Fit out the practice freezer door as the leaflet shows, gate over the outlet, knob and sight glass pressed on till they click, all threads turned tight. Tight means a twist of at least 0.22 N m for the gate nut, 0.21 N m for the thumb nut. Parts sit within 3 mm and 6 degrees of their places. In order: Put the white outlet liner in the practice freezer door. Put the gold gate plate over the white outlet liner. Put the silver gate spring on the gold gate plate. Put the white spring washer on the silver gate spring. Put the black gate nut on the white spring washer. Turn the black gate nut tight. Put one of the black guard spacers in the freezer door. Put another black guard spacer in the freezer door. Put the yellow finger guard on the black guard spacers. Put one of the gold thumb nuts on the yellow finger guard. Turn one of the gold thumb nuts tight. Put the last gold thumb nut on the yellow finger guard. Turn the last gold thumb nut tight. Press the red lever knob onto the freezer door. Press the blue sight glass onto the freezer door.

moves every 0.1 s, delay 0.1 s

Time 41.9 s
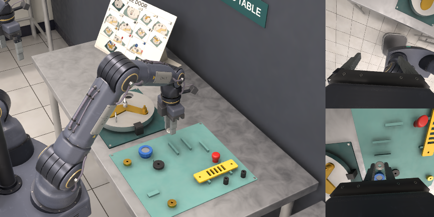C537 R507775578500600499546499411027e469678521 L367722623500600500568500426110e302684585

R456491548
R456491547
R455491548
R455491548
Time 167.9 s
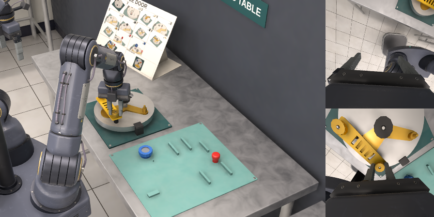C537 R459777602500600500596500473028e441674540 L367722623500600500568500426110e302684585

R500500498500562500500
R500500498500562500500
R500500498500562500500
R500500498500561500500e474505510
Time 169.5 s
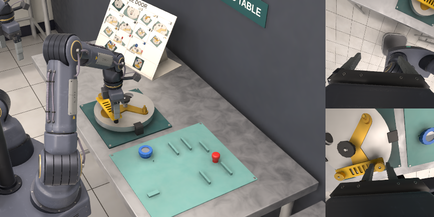C537 R459777602500600500540499408036e429675544 L367722623500600500568500426110e302684585

R500499499500439500500e521499493
R500499499500439501500
R500499499500437501500
R500499499500438500500
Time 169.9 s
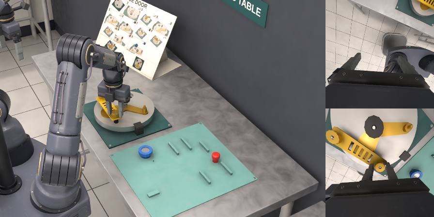C537 R458777602500600500596500474036e439674541 L367722623500600500568500426110e302684585

R500500498500438500500
R500500498500438500500
R500499499500438500500e517502495
R500499499500438500500
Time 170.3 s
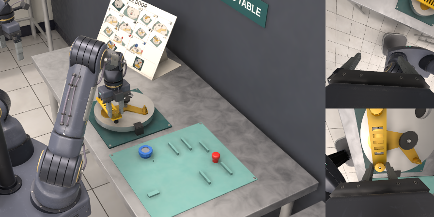C537 R459777602500600500581500559036e448675538 L367722623500600500568500426110e302684585

R500500499500438500500
R500500498500438500500
R500499498500438500500
R500499499500439500500
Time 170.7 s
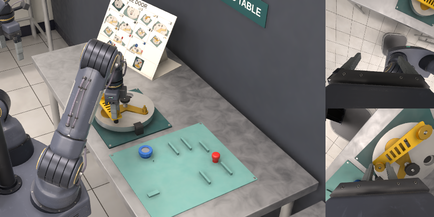C537 R459777602500600499504500600036e456677536 L367722623500600500568500426110e302684585

R500500499500438500500e515506497
R500500499500439501488
R499499498500438501500
R500499499500441500500
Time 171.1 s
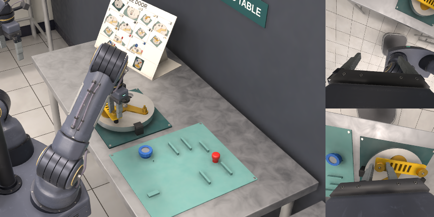C537 R459777602500600500424500565036e462679535 L367722623500600500568500426110e302684585

R500500499500464500500
R500500499501487500500
R500500499501498500500
hold
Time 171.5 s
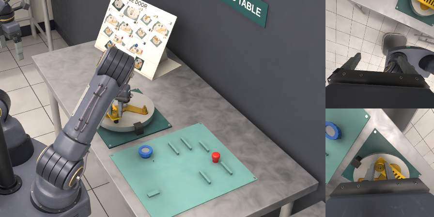C537 R459777602500600500404500527028e467682533 L367722623500600500568500426110e302684585

hold
hold
R500500499500525500500
R500500499500550500500
R500500499500560500500
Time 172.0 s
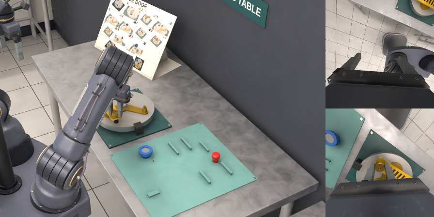C537 R459777602500600500413500549028e466681534 L367722623500600500568500426110e302684585

R500500499500562500500e480491504
R500500499500562500500
R500500499500563500500
R500500499500561500500
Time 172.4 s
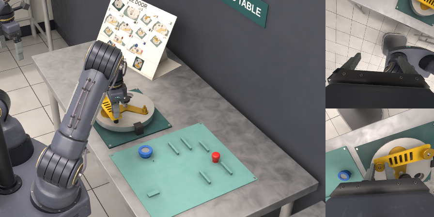C537 R458777602500600500494500600028e457677536 L367722623500600500568500426110e302684585

R500500499500562500500
R500500499500562500500
R500500498500562500500
R500500498500562500500e478496505
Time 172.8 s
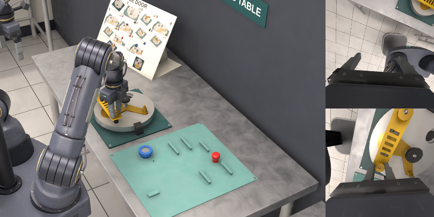C537 R459777602500600500566500575028e452676537 L367722623500600500568500426110e302684585

R500500498500563500500
R500500498500562500500
R500500498500562500500
R500500498500563500500
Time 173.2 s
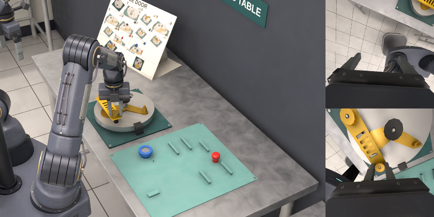C537 R459777602500600500599500484028e441674540 L367722623500600500568500426110e302684585

R500500498500562500500
R499500498500562500500e475501509
R499500498500562500500
R499500498500562500500
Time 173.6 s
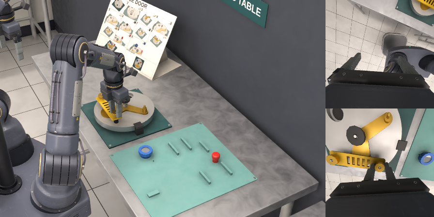C537 R459777602500600500559500419028e434674542 L367722623500600500568500426110e302684585

R499500498500563500500
R499500498500562500500
R499500498500562500500
R499500499500561500500e473510511
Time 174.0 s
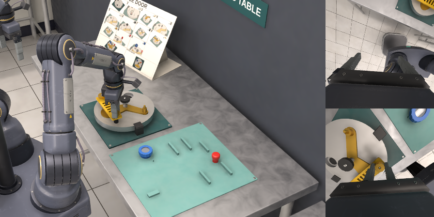C537 R459777602500600500473500404028e424676546 L367722623500600500568500426110e302684585

R499500499500554500510
R499500499500512500507
R499500499500467500500
R501500499500442500500
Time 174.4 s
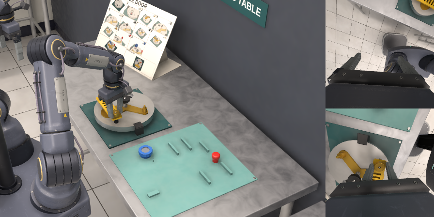C537 R458778602500600500435500424038e417679550 L367722623500600500568500426110e302684585

R501499499500437500500
R500499499500438500500e523494491
R500499499500439500500
R500499498500437500500
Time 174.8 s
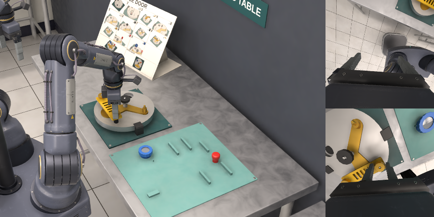C537 R458778602500600500519500402035e427675545 L367722623500600500568500426110e302684585

R500499498500439500500
R500500498500438500500
R500500499500439500500
R500499499500437500500e520500495
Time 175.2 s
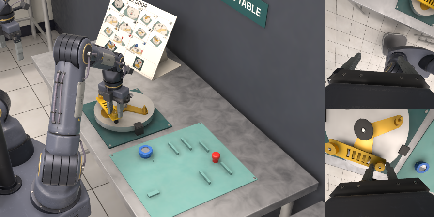C537 R458778602500600500588500453035e437674541 L367722623500600500568500426110e302684585

R500499499500438500500
R500499499500438500500
R500500499500437500500
R501499499500438500500
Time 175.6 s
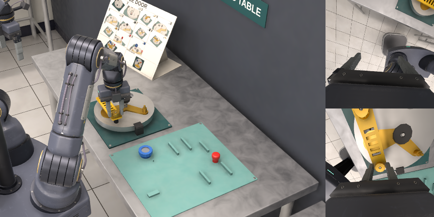C537 R459778602500600500592500539035e445674539 L367722623500600500568500426110e302684585

R500499498500438500500
R500499498500439500500
R500500499500439500500e515505497
R500500499500439500500
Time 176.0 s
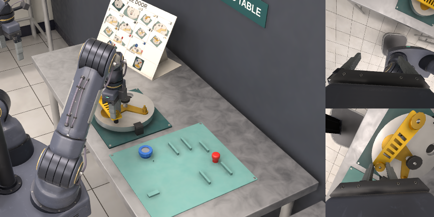C537 R459777602500600500526500597035e454676536 L367722623500600500568500426110e302684585

R499500499500438500500
R500499499500438500500
R500499499500439500489
R500500498500438500500
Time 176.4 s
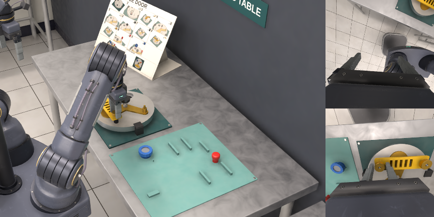C537 R459777602500600500441500581035e461679535 L367722623500600500568500426110e302684585

R500500498500442500500
R500499499500463500500
R500499499500486500500
hold
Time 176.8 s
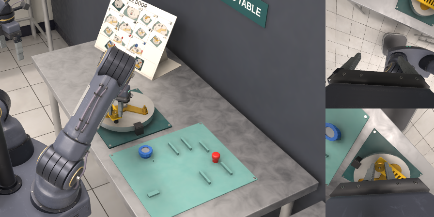C537 R459778602500600500404500527028e467682534 L367722623500600500568500426110e302684585

hold
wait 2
R500499499501525500500
R500499499501550500500e484491502
R500499499500561500500
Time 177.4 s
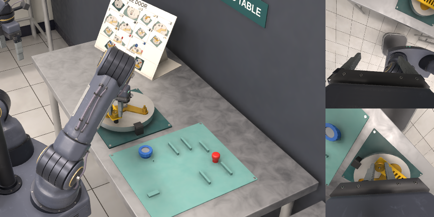C537 R459778602500600500412500548028e465680534 L367722623500600500568500426110e302684585

R500499499500563500500
R500499499500562500500
R500499499500562500500
R500499499500561500500
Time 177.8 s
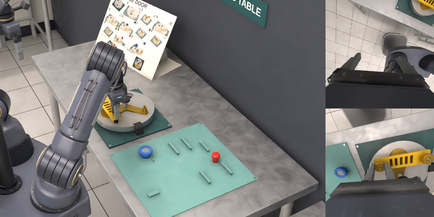C537 R459778602500600500473500596028e459678535 L367722623500600500568500426110e302684585

R500499499500562500500
R500499499500562500500e478494505
R500499499500562500500
R500499498500561500500
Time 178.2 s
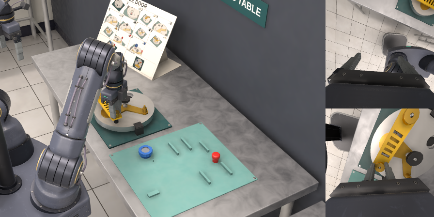C537 R459778602500600500567500575028e449675538 L367722623500600500568500426110e302684585

R500499498500562500500
R500499498500563500500
R500499498500561500500
R500499498499563500500
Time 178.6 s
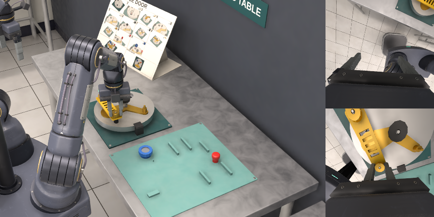C537 R459778602500600501600500507028e444674539 L367722623500600500568500426110e302684585

R500499498499563500500e474501509
R500499499500561500500
R500499499500562500500
R500499499500561500500
